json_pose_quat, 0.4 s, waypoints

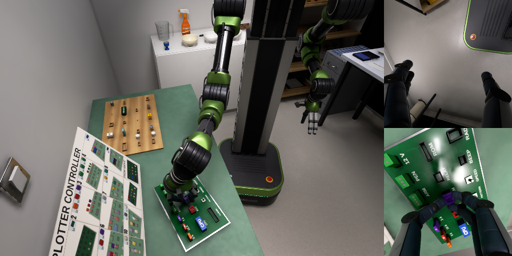R 696 -335 888, -8 12 -99, -33 93 14, 4, tips 0 -11 143, 12 15 146, -12 6 145. L 164 221 791, 37 0 -93, -93 0 -37, 126, tips 0 75 145, 12 -74 147, -12 -74 147. Base. Camera 1067 -228 1594, -71 -13 -69, -14 99 -4
{"right": {"position": [0.696, -0.335, 0.888], "rotation": [0.030, 0.169, -0.983, -0.066], "gripper": 0.004, "thumb": [0.000, -0.011, 0.143], "index": [0.012, 0.015, 0.146], "middle": [-0.012, 0.006, 0.145]}, "left": {"position": [0.164, 0.221, 0.791], "rotation": [0.132, -0.694, 0.695, -0.132], "gripper": 0.126, "thumb": [0.000, 0.075, 0.145], "index": [0.012, -0.074, 0.147], "middle": [-0.012, -0.074, 0.147]}, "base": [0.000, 0.000, 0.000]}

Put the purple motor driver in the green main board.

{"right": {"position": [0.696, -0.335, 0.881], "rotation": [0.027, 0.169, -0.983, -0.067], "gripper": 0.000, "thumb": [0.000, 0.012, 0.130], "index": [0.012, -0.017, 0.128], "middle": [-0.012, -0.003, 0.141]}}
